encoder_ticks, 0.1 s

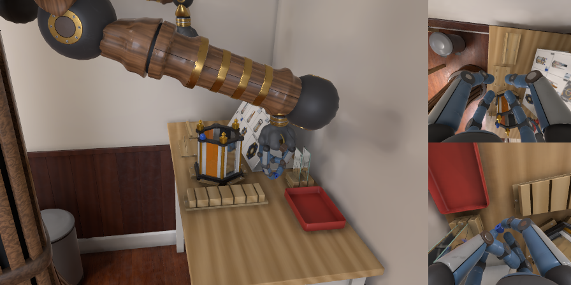R joints 39 73 -104 90 70 -78 -41, 704 -180 64, 1 -4 -100, -12 99 -4, 0, tips 0 34 121, 19 -1 180, 0 27 180, -18 -2 181. L joints 59 94 -95 103 92 -84 -112, 677 346 301, 0 -1 -100, 92 40 0, 39, tips 0 29 179, 29 0 179, 0 -29 179, -29 0 178. Torso joints 404. Camera -122 -893 694, 55 71 -44, 80 -60 3
2488,2874,865,3068,2846,1160,1578,0,0,34,121,19,-1,180,0,27,180,-18,-2,181,2719,3115,966,3224,3099,1096,769,39,0,29,179,29,0,179,0,-29,179,-29,0,178,404

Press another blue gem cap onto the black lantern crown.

2553,2864,876,3122,2866,1179,1567,0,0,34,121,17,0,179,0,27,180,-15,-2,180,2719,3115,966,3225,3099,1096,770,39,0,30,178,30,-1,178,-1,-29,178,-30,0,178,404
